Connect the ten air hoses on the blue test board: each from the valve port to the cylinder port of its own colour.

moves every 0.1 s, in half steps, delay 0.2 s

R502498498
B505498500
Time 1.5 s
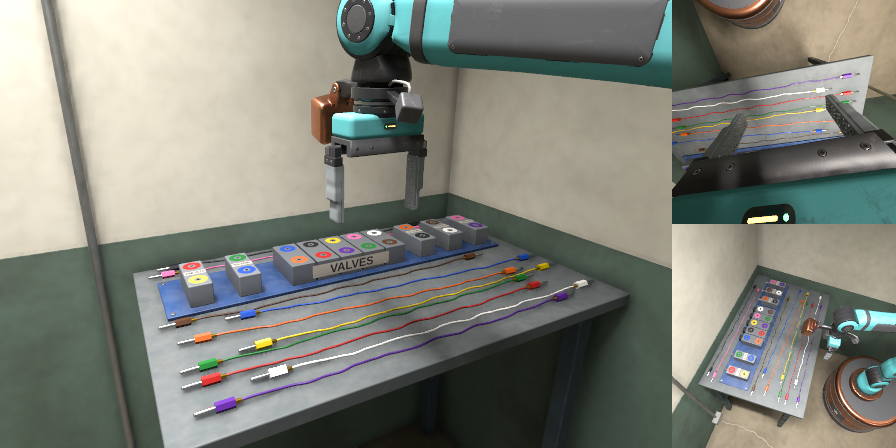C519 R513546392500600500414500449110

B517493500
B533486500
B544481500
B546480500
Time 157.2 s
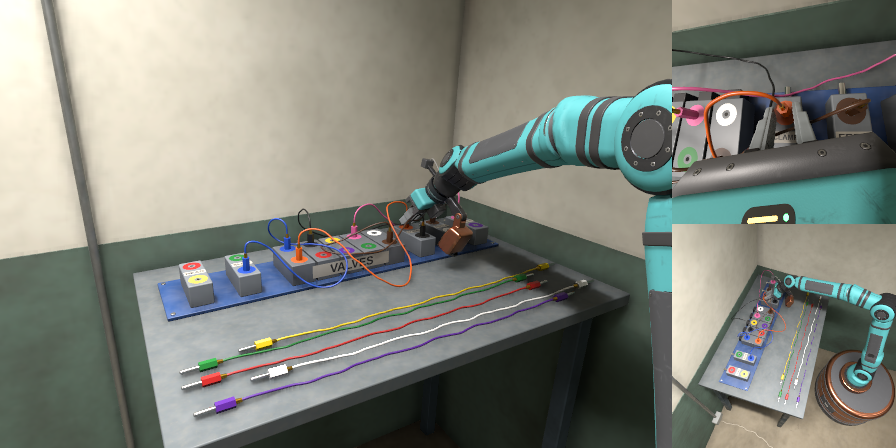C519 R546594534457573554579502561024

R539402463497484470500
R556410457496474454500
R580440447496464437500
R603472440496458427500
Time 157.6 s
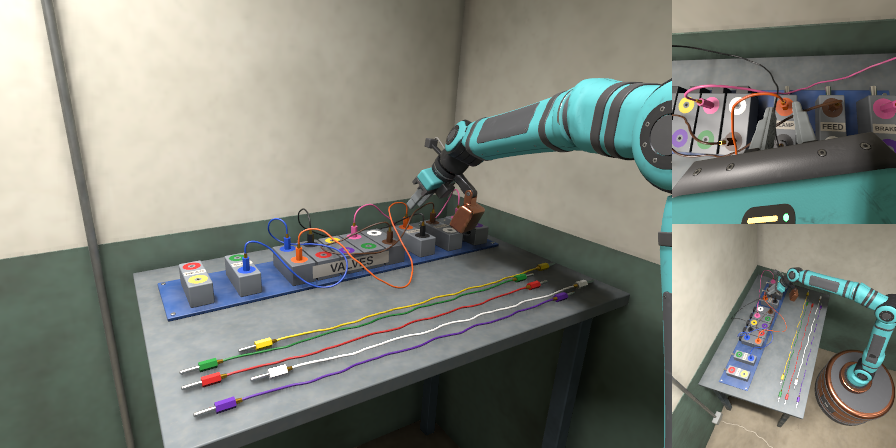C519 R551581529462577551575494566024

R613504438495456425500
R610518442494458430500
R595522450495464440500
R581522457495470450500
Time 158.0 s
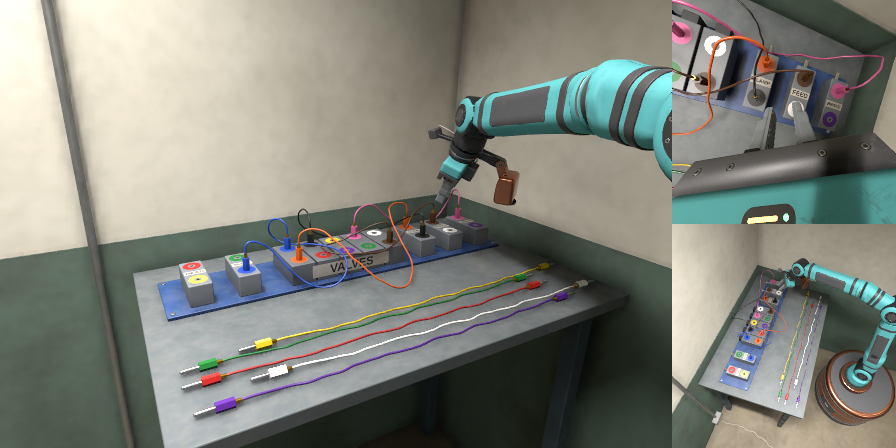C519 R566576521482588543553472580024

R577520458494472454500
R583522457489470451500
R601528448484464438500
R619534438479458427500
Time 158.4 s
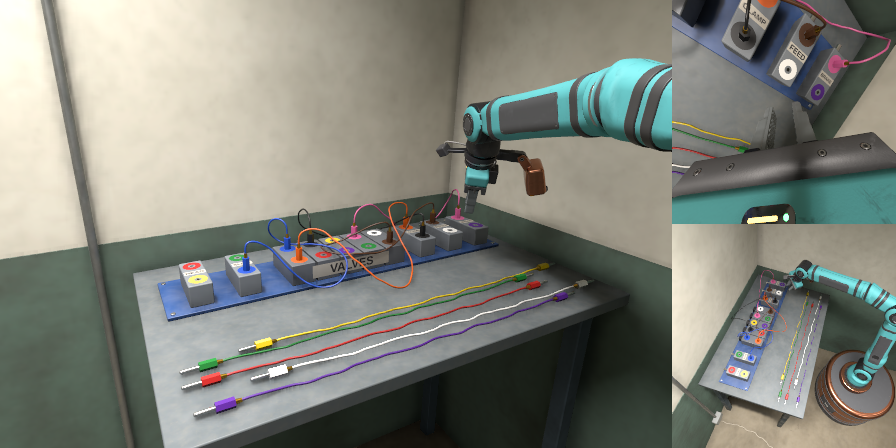C519 R583580513505592539522461590024

R634540431475452417500
R636544430475452415500
R620554442476458421500
R599560457480466431500
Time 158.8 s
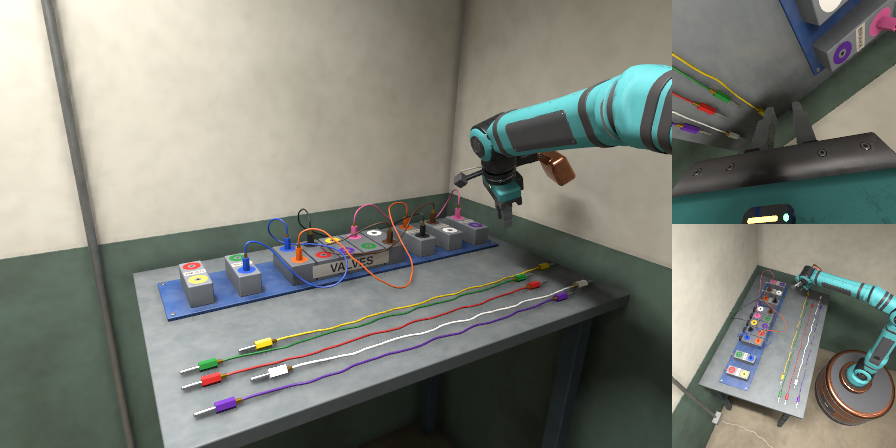C519 R603586503535588533483471594024

R568560476484474448500
R545558490489482461500
R524544499493490477500
R512528499497496486500
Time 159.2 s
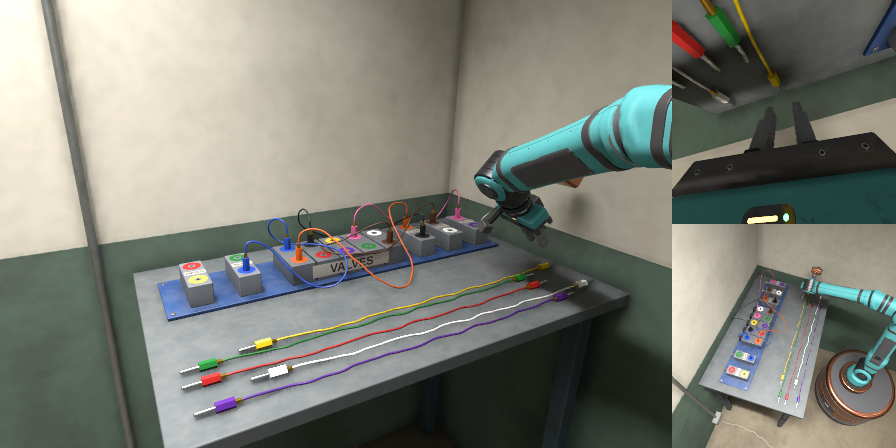C519 R620596496560573533457494590024

hold
hold
hold
R502506500500498500500
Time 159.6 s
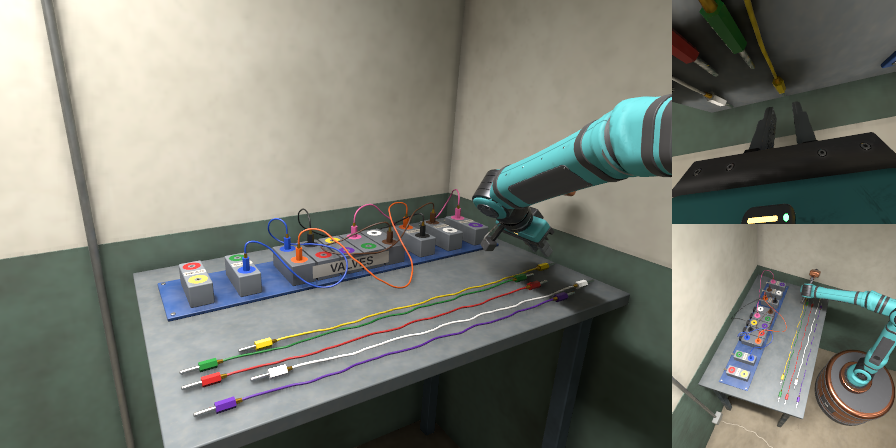C519 R622601497565568534454500589024

R506514501
R511526502
R513534503
R511538502500498500500
R509536502
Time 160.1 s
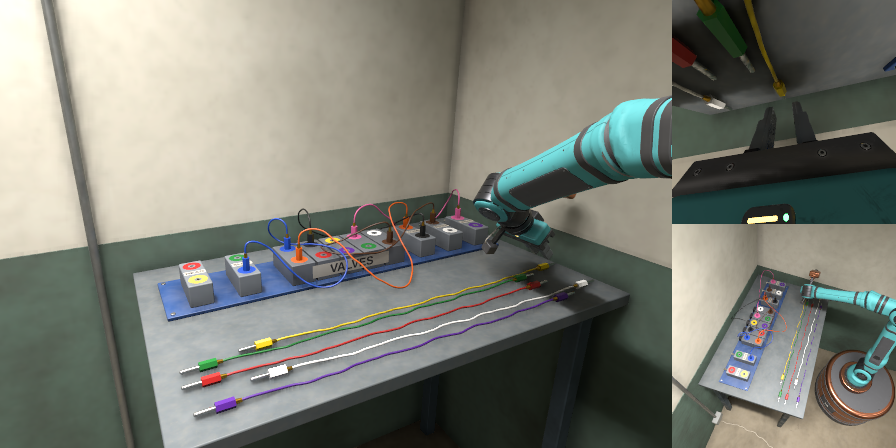C519 R623603497564568534453500588024

R506528501
R504520499
R502512498
hold
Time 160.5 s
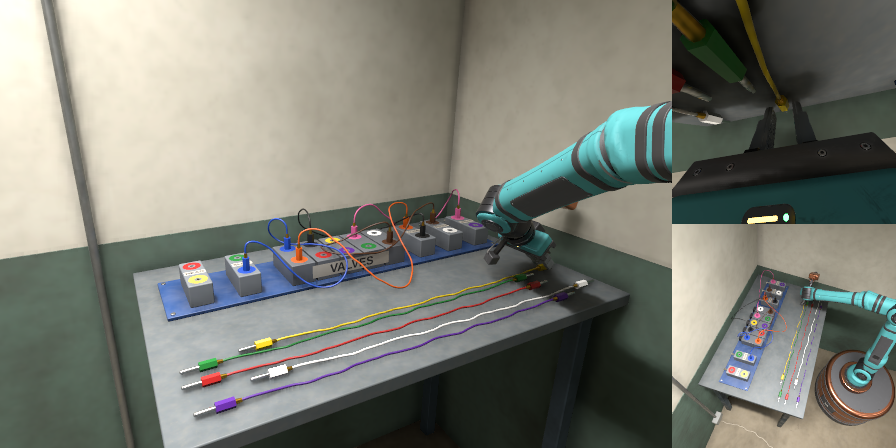C519 R625610498564569535452500588024

R498502498
hold
R498502498500500500476
hold
hold
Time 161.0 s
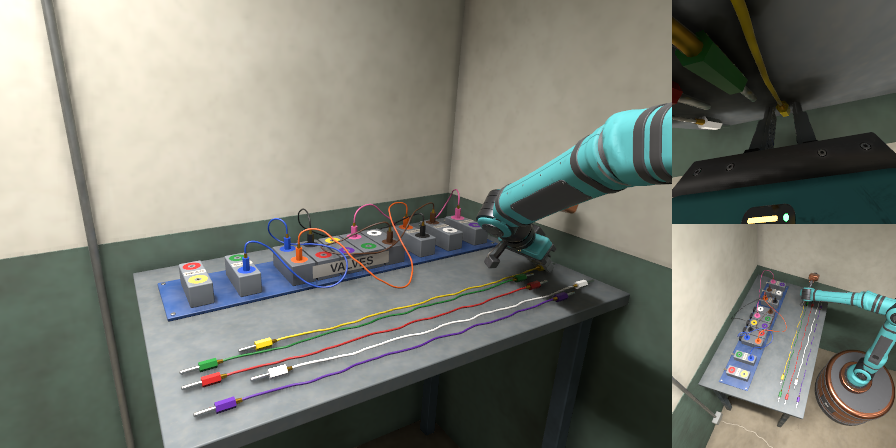C519 R625612498564568535452500588024

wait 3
R498494498498502502500
R498482498497506507500
R495458497495512513500
R491436498494518518500
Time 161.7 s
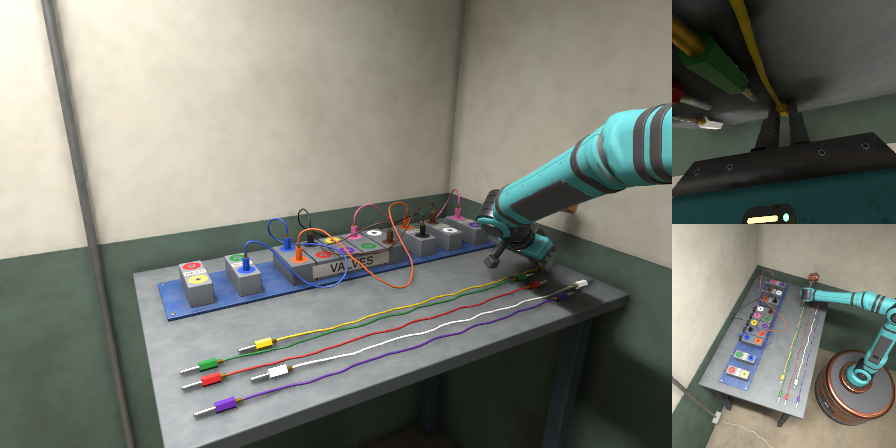C519 R625612498564568534453500588014

R484420502492528520500
R476418510492534518500
R469422515493542516500
R462428521495544513500
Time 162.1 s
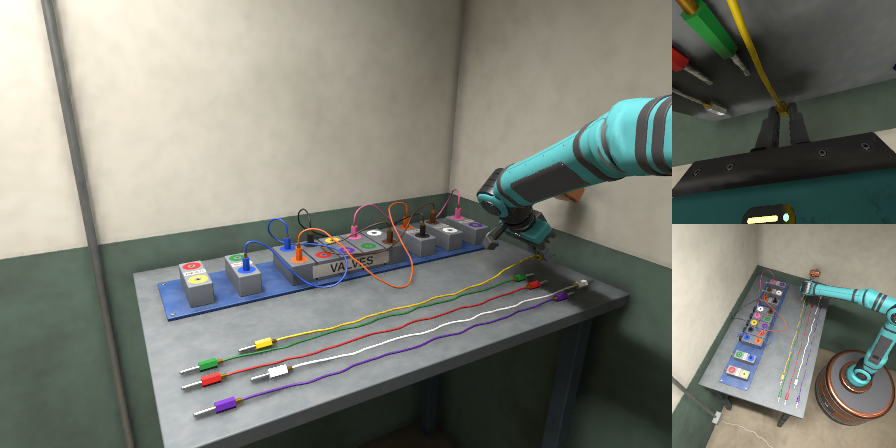C519 R624603498561575526461499592014

R458432522498548511500
R451436521498546511500
R441438519499546513500
R426440517500544516500
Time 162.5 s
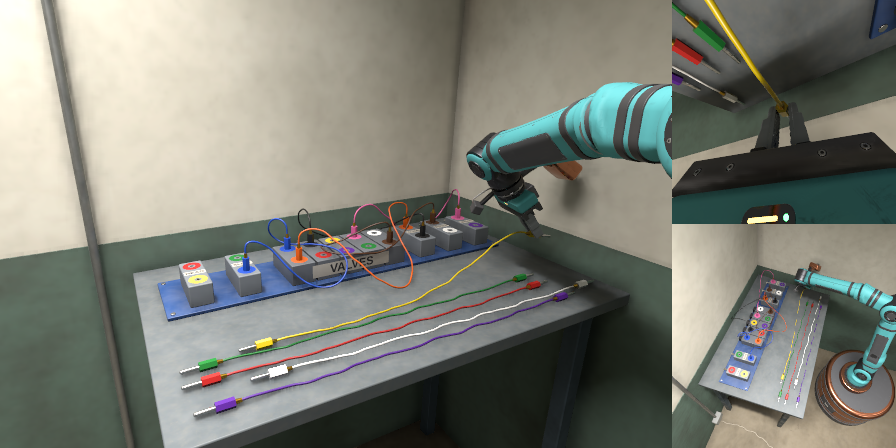C519 R618591501558581508486500599014

R404440511502542520500
R387442507503540524500
R373446502506536527500
R365450500507534529500
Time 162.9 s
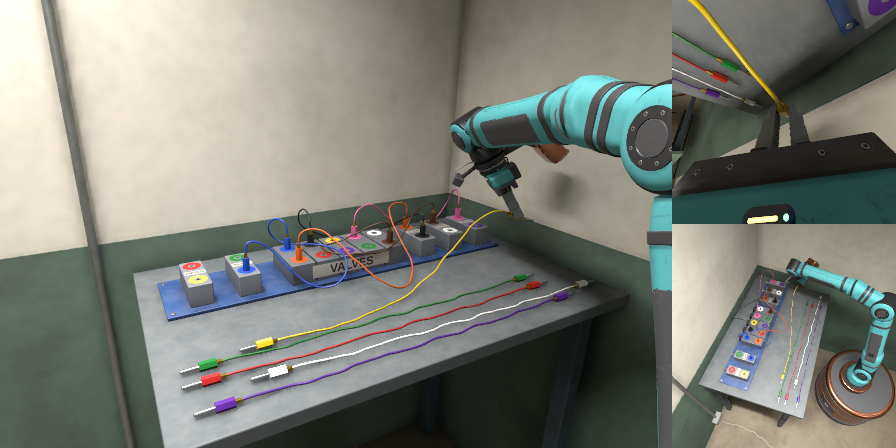C519 R606581505551586494513500599014

R360452497509532531500
R358452497511532530500
R358456499513530532500
R358458499516528535500
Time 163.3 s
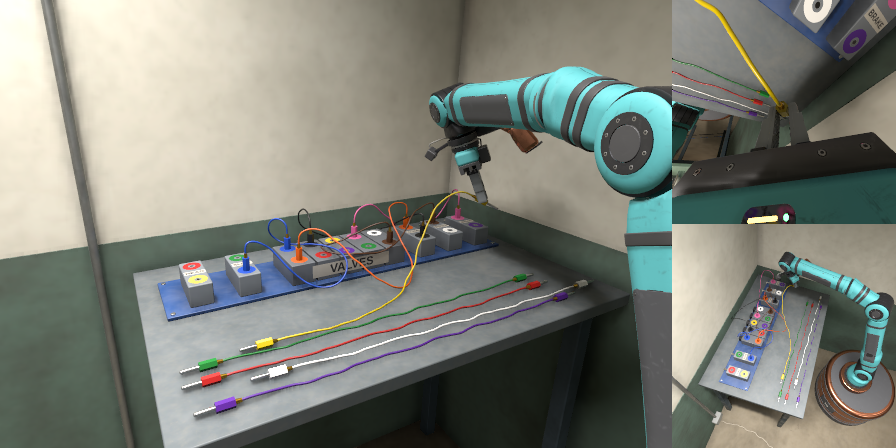C519 R583572505534593488534499594014

R358464499519524537500
R361468501523520538500
R365474502525516539500
R371480502528514541500
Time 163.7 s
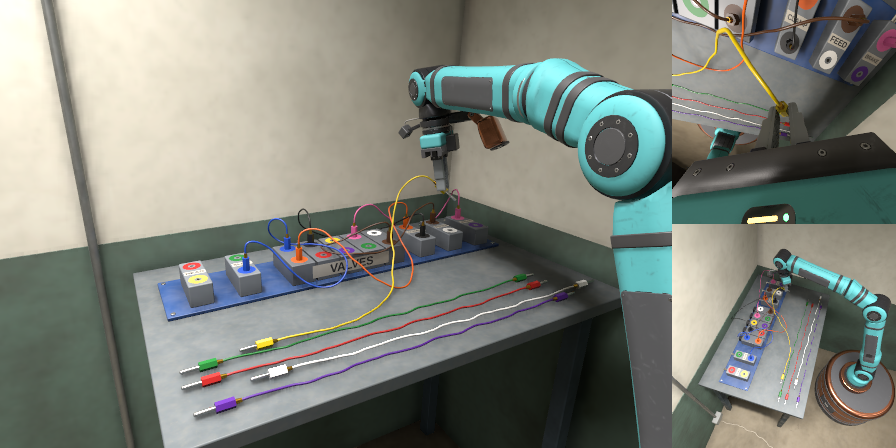C519 R559565505514599492549500587014

R378486503528512541500
R384490504528508541500
R389494507530506540500
R395496505530504540500
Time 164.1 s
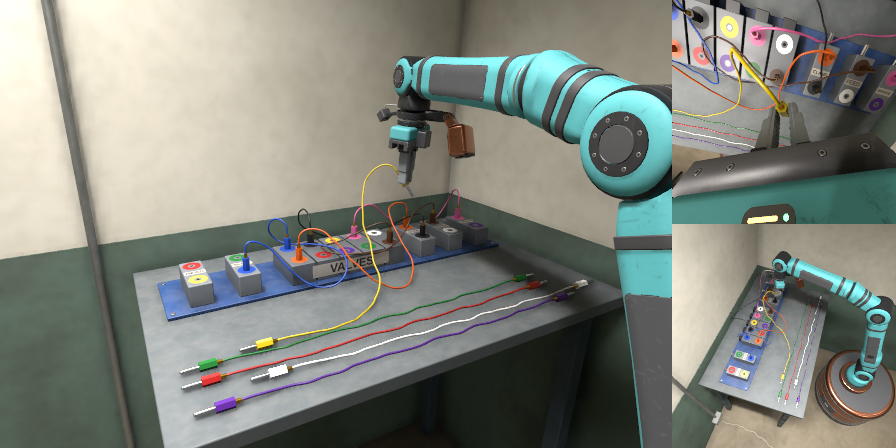C519 R537562506492599506557500582014

R397498505532502540500
R398500504532502540500
R403504506532502540500
R409510504529502537500
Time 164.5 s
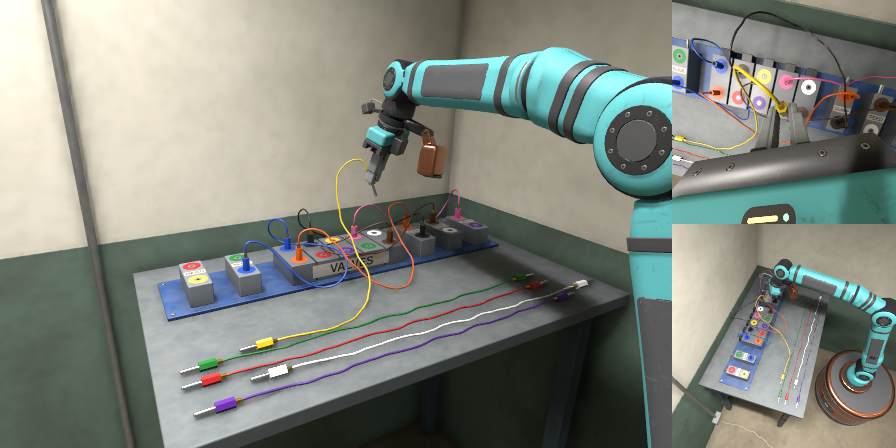C519 R518561507469592523560500580014

R425528505524502532500
R443546503519500522500
R466566502511500514500
R484578500508500506500
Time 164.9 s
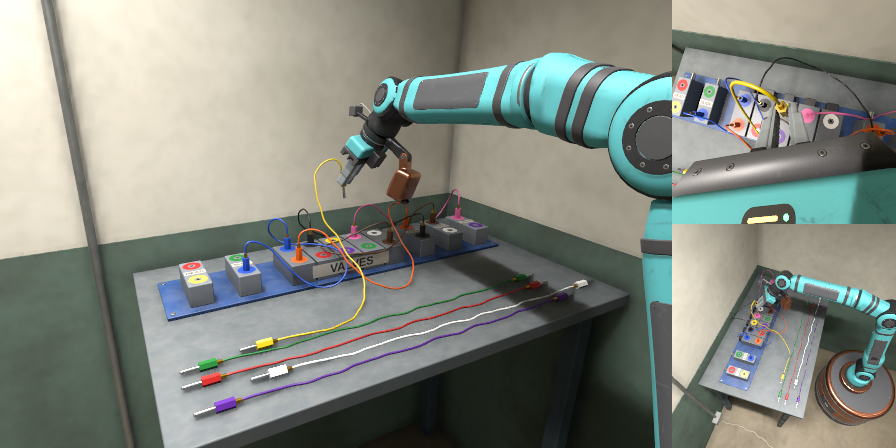C519 R502563508451579537561500579014

R496580499
R502574498
R502558498
R502540498
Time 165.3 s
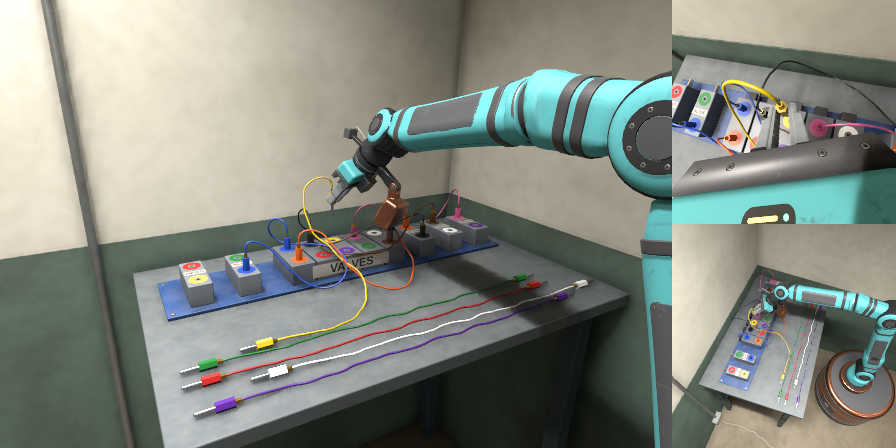C519 R497575509446573542561500579014

R502522498
hold
hold
hold
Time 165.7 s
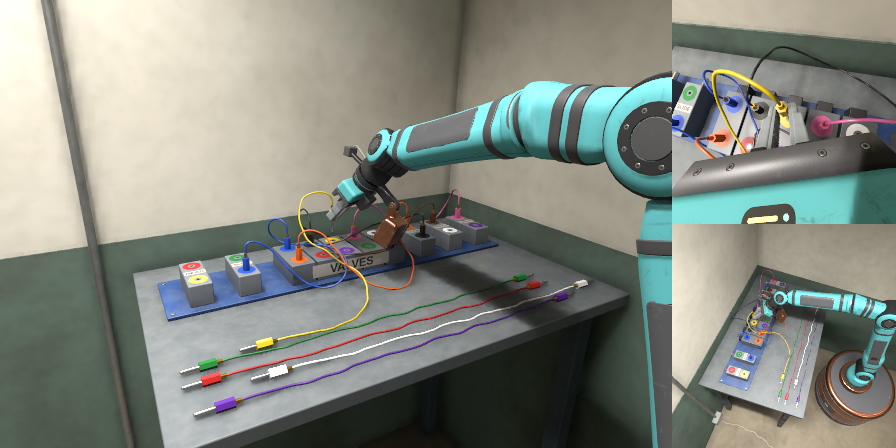C519 R497584509446573542561499579014

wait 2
R502504498500500502500
R502510498
R502520500499500504500
R502526500
R502528500
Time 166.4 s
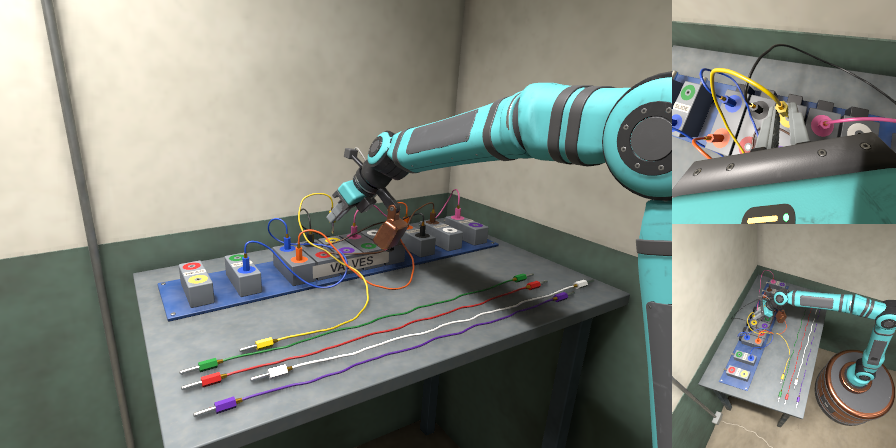C519 R497585509446573542561500579014

R502526498
R502522498
R502526498
R502528498
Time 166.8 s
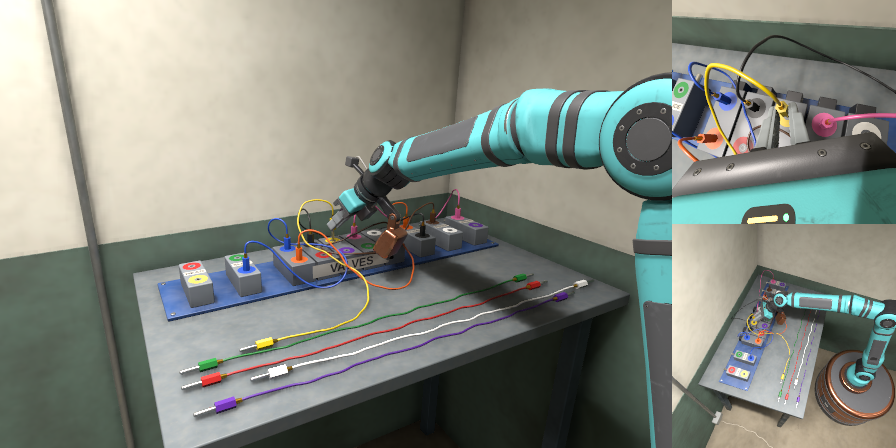C519 R497590509445572541561501579014

R500530498
R500534498498500498500
R500536498495500495500
R498542500
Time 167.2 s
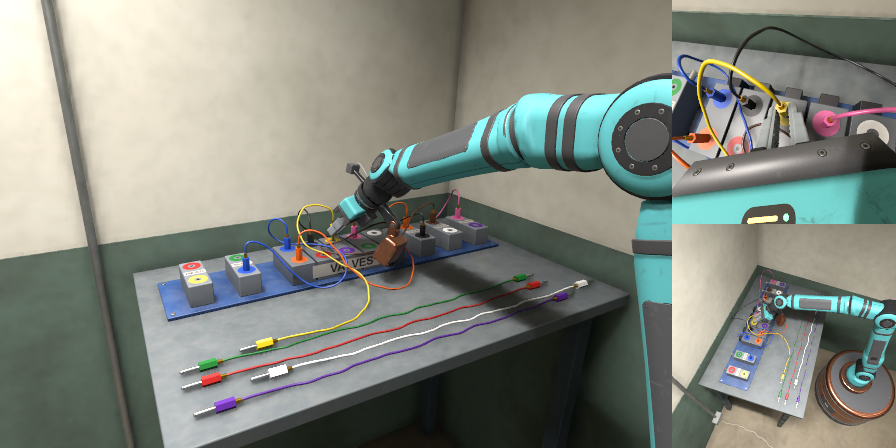C519 R498594509444572542561501579014

R498546500
R498548500492500494500
R498538500
hold
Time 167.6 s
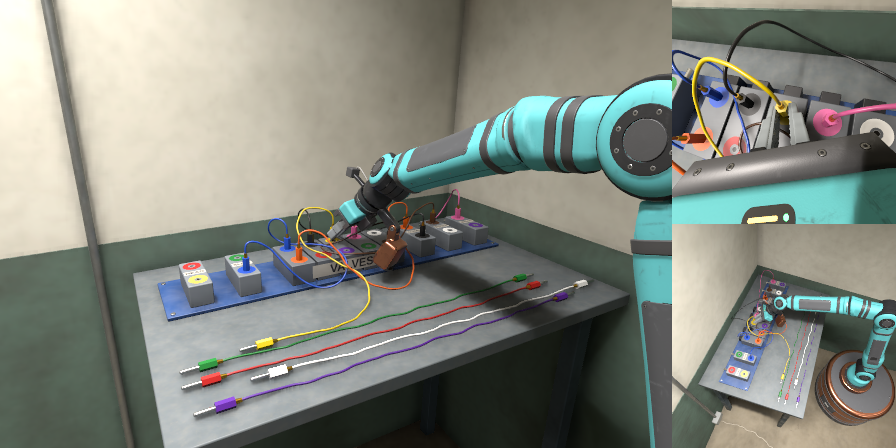C519 R498597509445572542561501579014

hold
R500514498497500497500
R500498498498500498500
R500494498
R500494498500500500510
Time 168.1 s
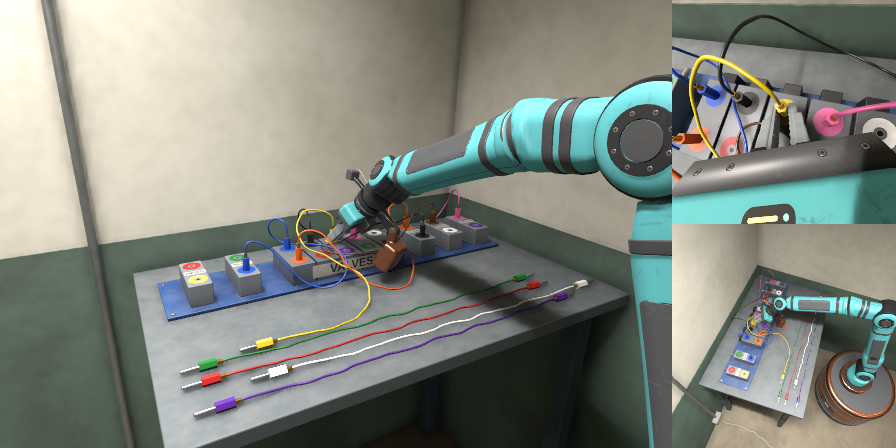C519 R497597509445572542561501579014

hold
hold
hold
R503494497
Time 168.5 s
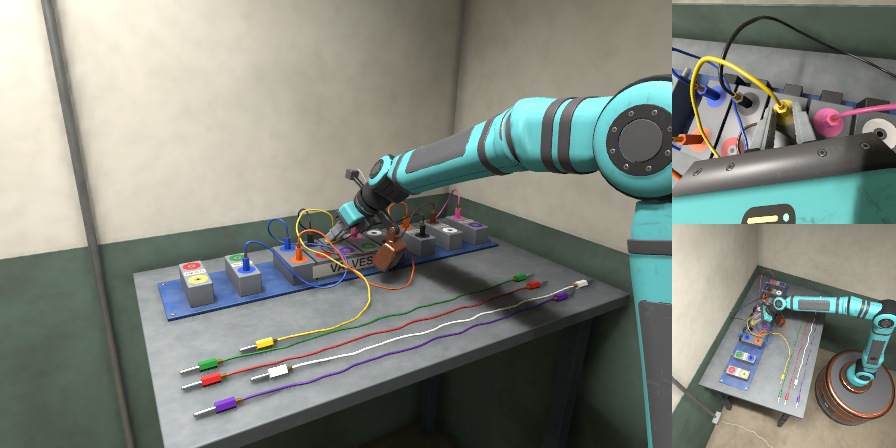C519 R497597509445572542561501579024

R505482495500498498500
R510464492
R515440486503492495500
R519422483506484492500
R522412479513468487500
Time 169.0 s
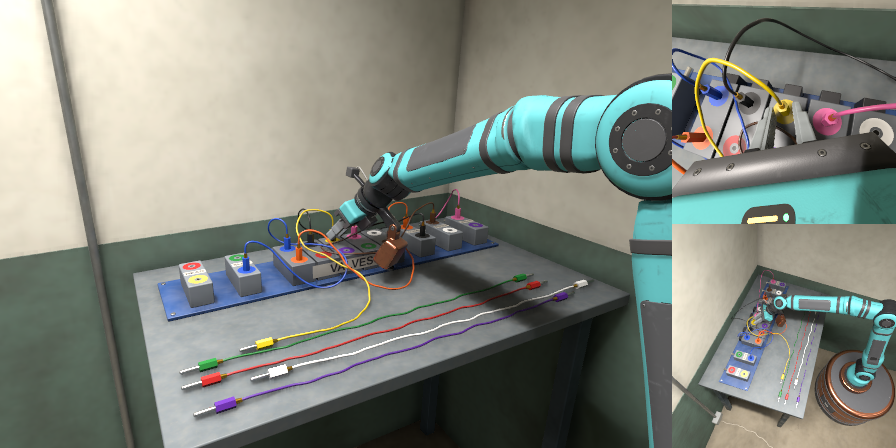C519 R498595508445573541561501580024

R519414473520452479500
R511428459531430473500
R499446441542414466500
R486472419550398466500
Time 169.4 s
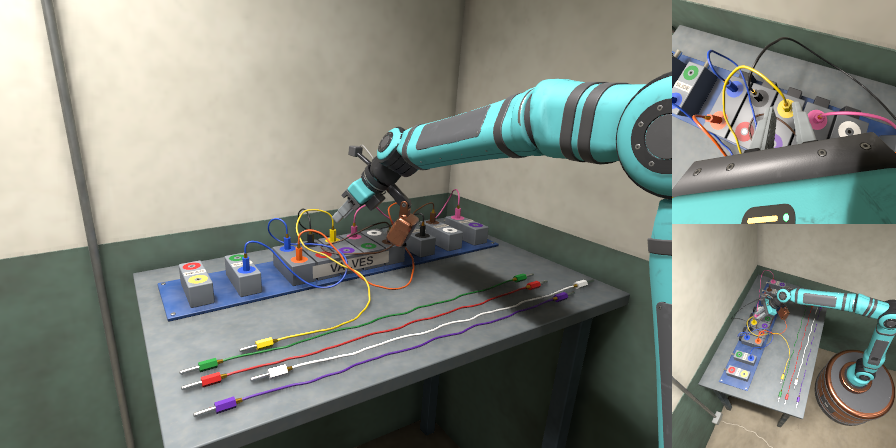C519 R501582505444574537547492588024

R474494401557390469500
R464512393557386473500
R460518388561386478500
R460522386562386482500
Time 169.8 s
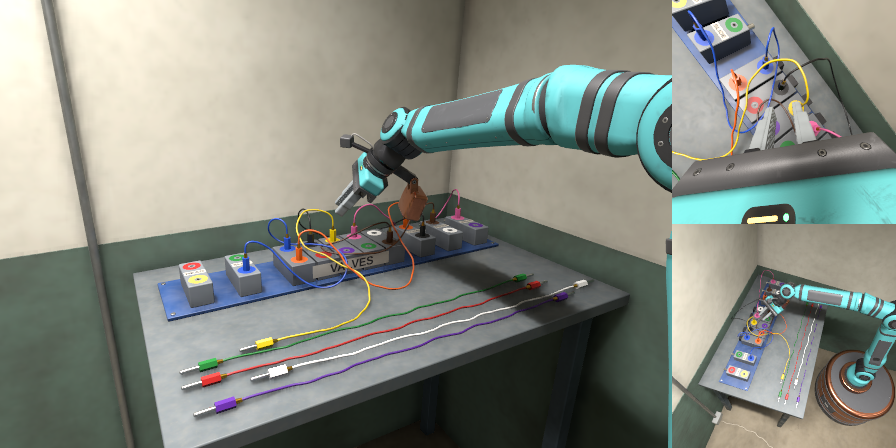C519 R500575493441577525490462592024

R457522383563384488500
R457522381564382492500
R455522381565380496500
R456522379566380500500
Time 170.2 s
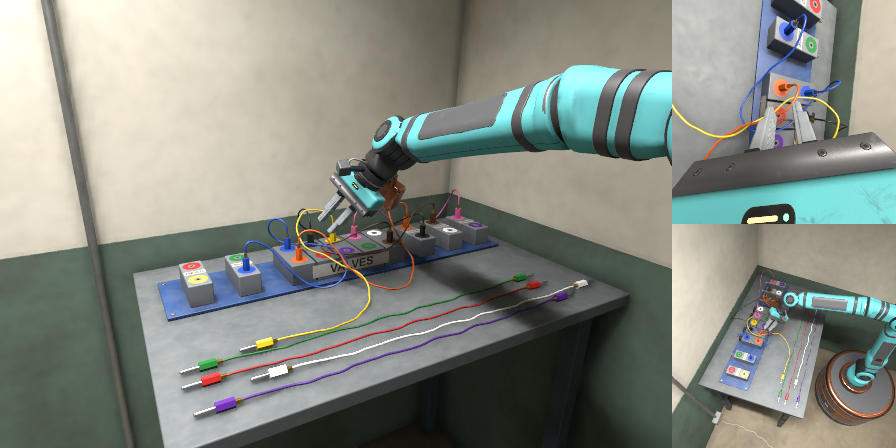C519 R494579477438577513439442554024

R456522377567382505500
R458522376568382509500
R458522376569384513500
R460522376568384520500
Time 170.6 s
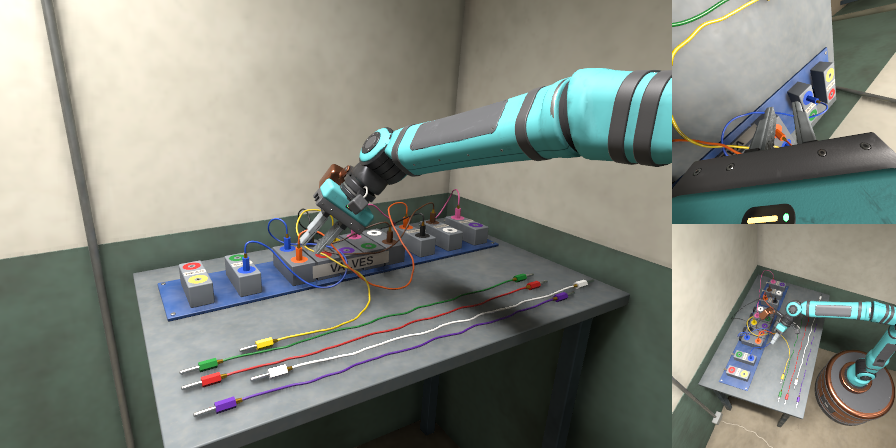C519 R485583453436577496428439468024

R461524380565388524500
R463530391560396528500
R467536407554406529500
R472544430543422529500
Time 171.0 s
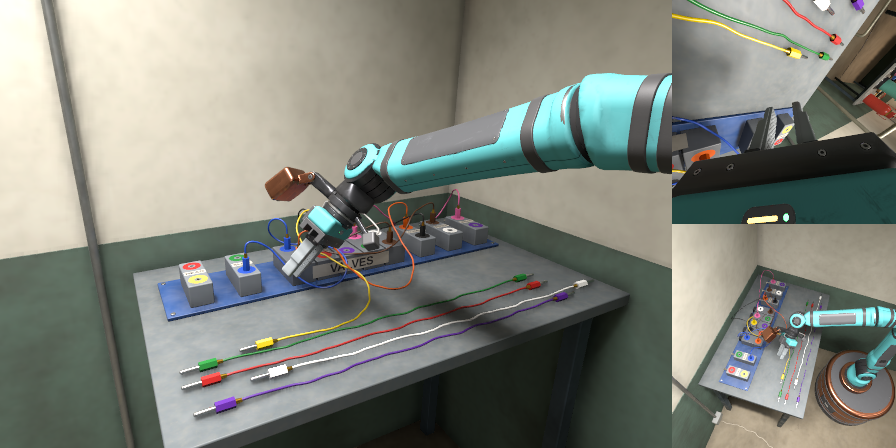C519 R478588432436575483477460411024

R477550452534436525500
R484546473525452521500
R488538484518466516500
R492524494510480510500
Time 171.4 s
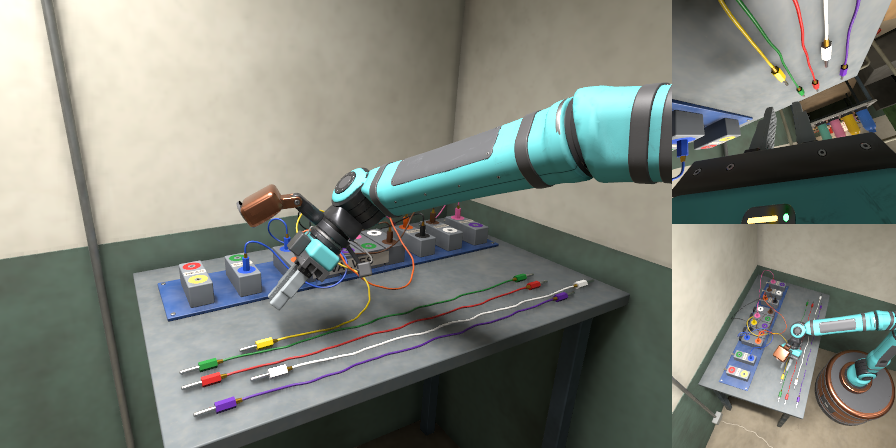C519 R473595419435571472529488405024

R497516497505488505500
R500506498
R502502498500498502500
hold
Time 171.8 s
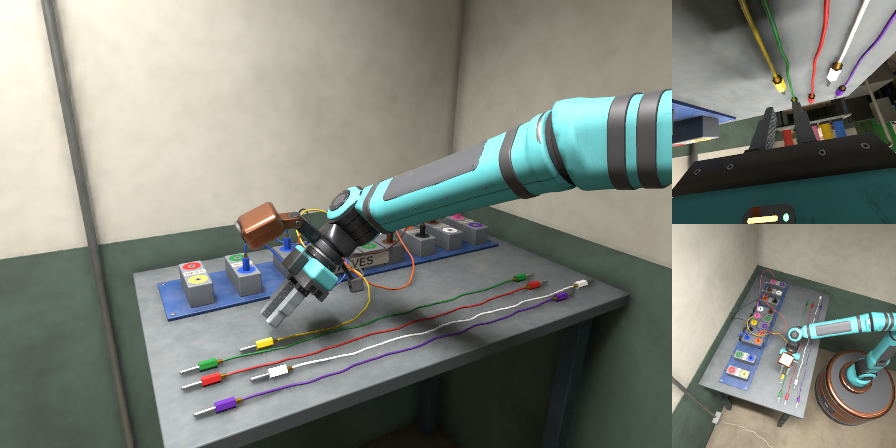C519 R471601417435569467545499411024

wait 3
R502496500
R502496502
R504496501
hold
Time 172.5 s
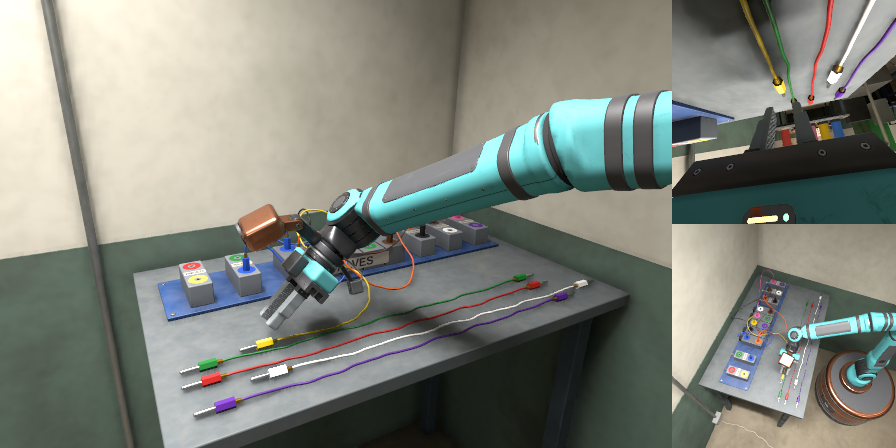C519 R471601417435568467545500411024

hold
hold
R498506498
R493516497
R489530496500498500500
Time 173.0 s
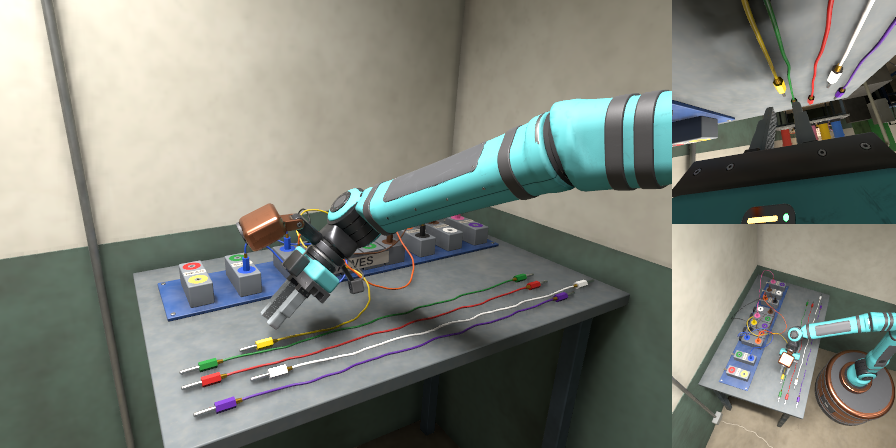C519 R471601417435568467545500411024

R488536494
R491536496
R495528497
R500518498
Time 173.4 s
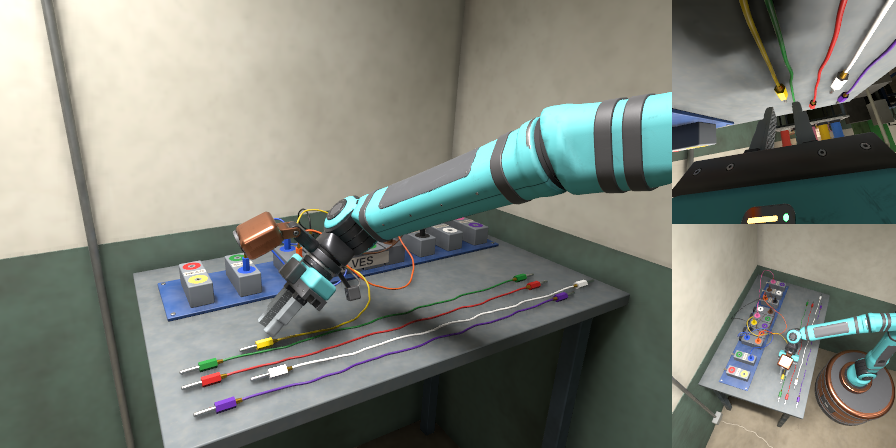C519 R469606416435568466546500411024

hold
R502504500
R500500500
R499498504
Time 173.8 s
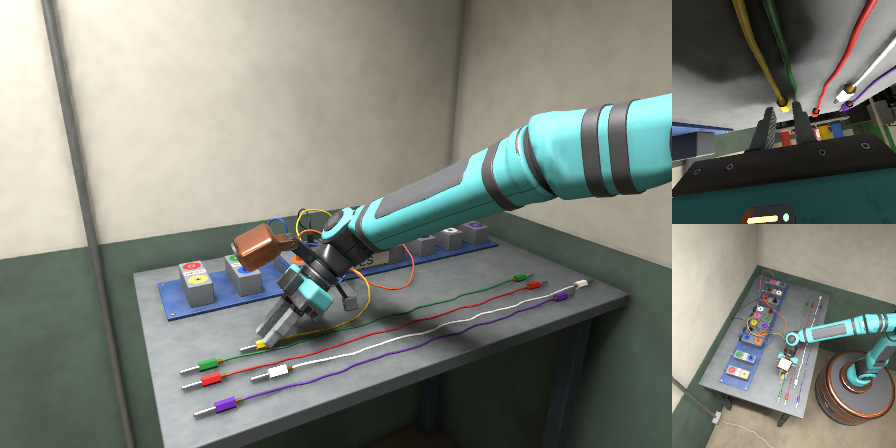C519 R468610416435568466546500411024

R496498509
R495498513
R493500514
R495500513
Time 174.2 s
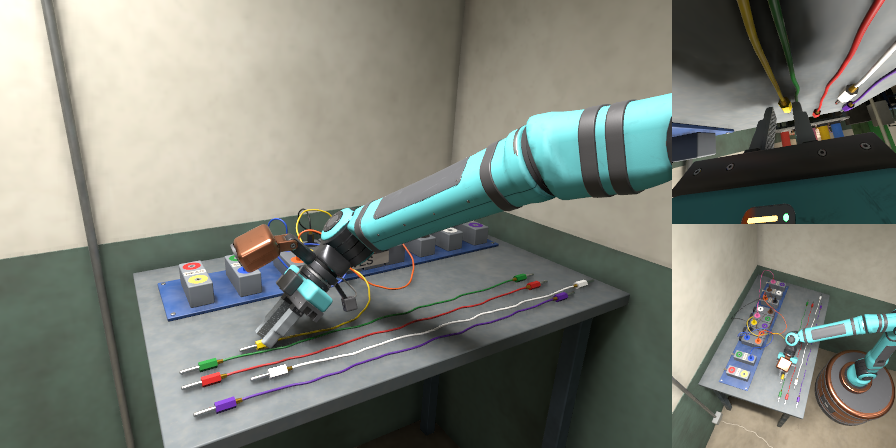C519 R468610417435568466546500411024

R496502509
R499504506
R500504502
R502504500
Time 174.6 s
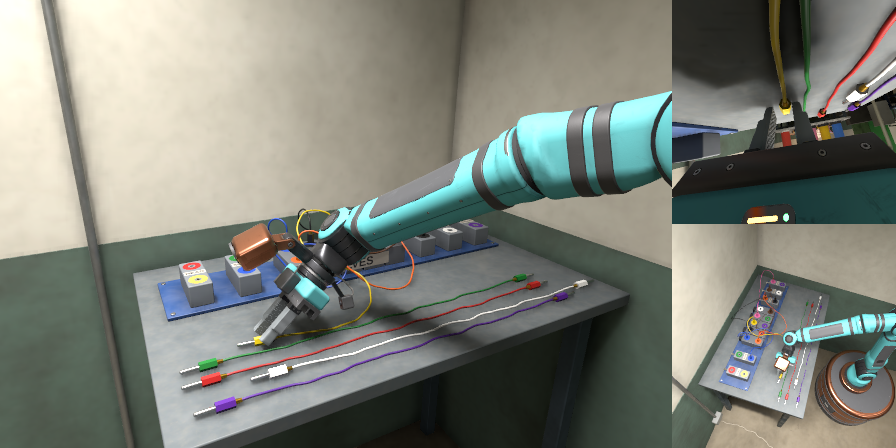C519 R467611419435568466546500411024

hold
hold
hold
R502500500502500500476
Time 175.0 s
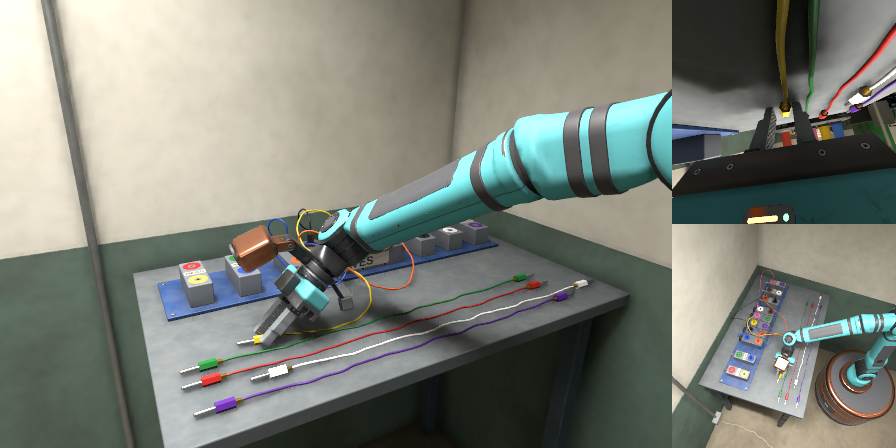C519 R467612420435568466546500411024

hold
hold
hold
hold
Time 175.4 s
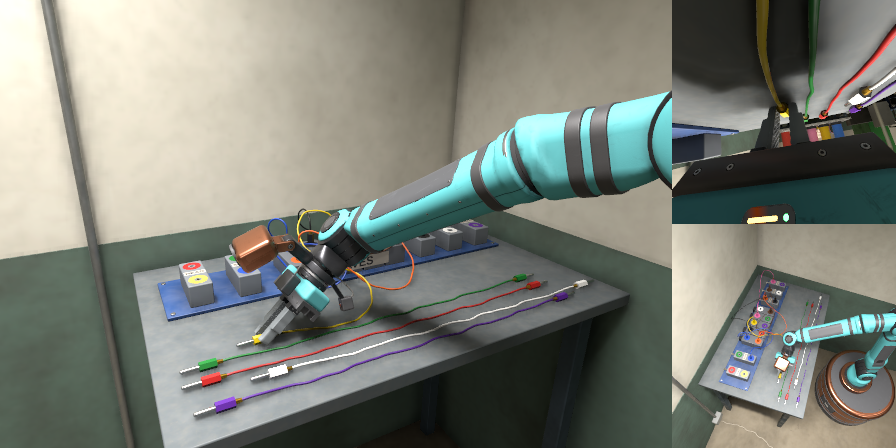C519 R467612420435568466546500411015

hold
R504490501502498498500
R509480502503498493500
R512458508507494486500
R514438509510490481500
R508424517515486474500
R497420521520484469500
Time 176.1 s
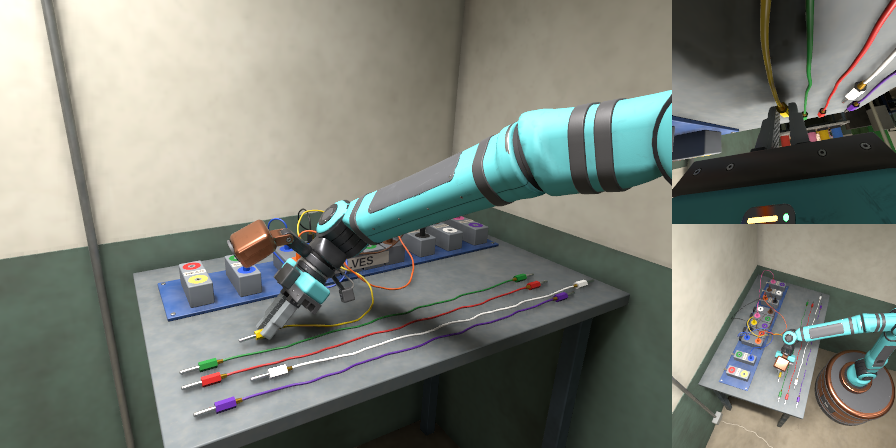C519 R468608420439572467548500412014

R481426527523482466500
R468432530525482466500
R462436533525480466500
R458440532525482466500
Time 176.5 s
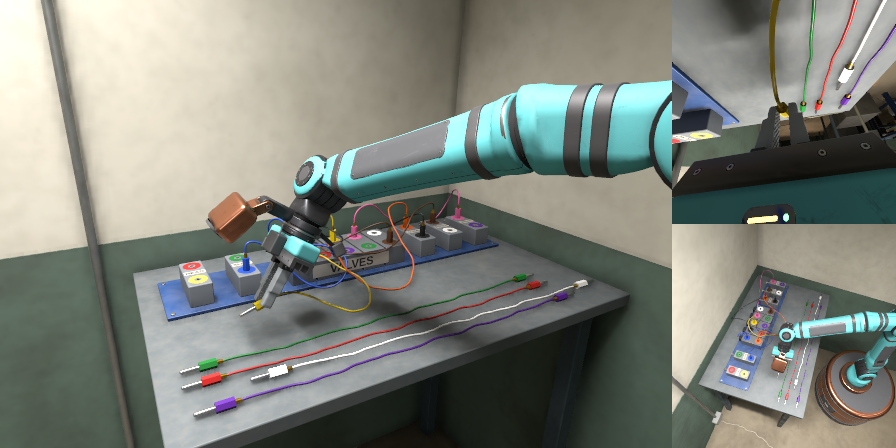C519 R467595424457585471556500417014

R458440532525480468500
R458444532527482467500
R458444532530480469500
R458448532530482469500
